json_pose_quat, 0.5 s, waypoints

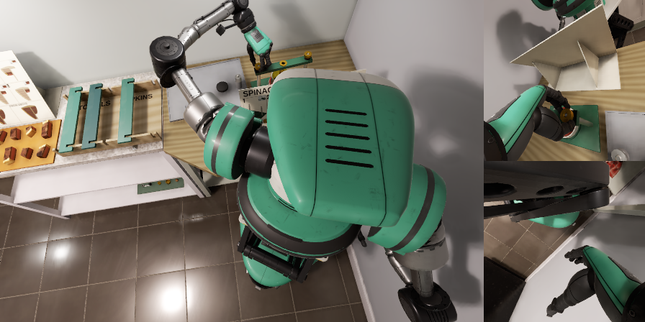R 37 -255 785, -67 -58 -46, 40 23 -89, 96, tips 15 -12 123, 21 106 124, 4 106 125, -13 107 122, -28 104 102. L 447 324 1032, 1 -1 -100, 34 94 -1, 21, tips 19 -29 124, 24 -66 125, 5 -64 124, -10 -42 56, -22 -42 51. Base. Camera -212 14 1778, 33 24 -91, 43 -90 -8
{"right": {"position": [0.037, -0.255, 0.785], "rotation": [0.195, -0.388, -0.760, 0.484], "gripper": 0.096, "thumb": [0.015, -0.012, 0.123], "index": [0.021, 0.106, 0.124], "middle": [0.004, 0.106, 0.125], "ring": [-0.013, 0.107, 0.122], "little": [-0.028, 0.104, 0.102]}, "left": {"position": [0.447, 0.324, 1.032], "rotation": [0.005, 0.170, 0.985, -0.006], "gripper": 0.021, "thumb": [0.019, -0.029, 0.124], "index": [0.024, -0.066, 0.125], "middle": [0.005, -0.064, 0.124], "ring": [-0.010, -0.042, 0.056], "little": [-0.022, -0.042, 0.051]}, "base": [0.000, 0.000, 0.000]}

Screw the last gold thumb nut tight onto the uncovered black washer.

{"right": {"position": [0.036, -0.255, 0.785]}, "left": {"position": [0.445, 0.325, 1.033], "rotation": [0.004, 0.173, 0.985, -0.005], "gripper": 0.035, "thumb": [0.018, -0.021, 0.124], "index": [0.025, -0.072, 0.125], "middle": [0.006, -0.073, 0.125], "ring": [-0.010, -0.040, 0.060], "little": [-0.021, -0.042, 0.051]}}
